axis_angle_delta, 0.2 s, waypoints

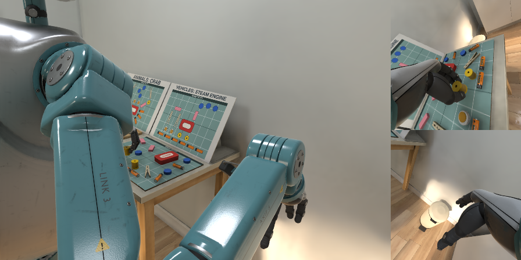R 351 -444 884, 0 0 -100, 100 0 0, 96, tips 15 -12 123, 21 106 124, 4 106 125. L 397 233 807, 0 0 -100, -72 70 0, 21, tips 15 -28 124, 24 -65 125, 6 -64 125. Base. Camera -80 -613 1242, 67 66 -34, 71 -70 4

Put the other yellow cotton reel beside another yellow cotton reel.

right position: 0.0 0.0 0.0
left position: 0.1 -0.2 0.0; rotation: 0.16 -0.95 0.27 0.2; gripper: 0.6; thumb: 0.1 -0.6 -0.2; index: -0.1 0.4 -0.1; middle: 0.0 0.4 -0.1
base: 0.0 0.0 0.0
